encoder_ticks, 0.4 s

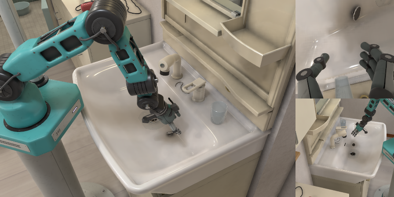R joints -16 57 113 -14 -16 -101, 510 218 771, 35 35 -87, -48 87 15, 58, tips 0 -37 122, 19 36 123, 0 35 123, -19 35 123. Camera 696 -507 1590, -28 69 -67, 94 32 -6
1863,2695,3336,1886,1865,897,58,0,-37,122,19,36,123,0,35,123,-19,35,123

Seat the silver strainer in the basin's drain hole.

1816,2788,3138,1907,2215,1029,40,0,-28,122,19,26,123,0,27,123,-19,27,123
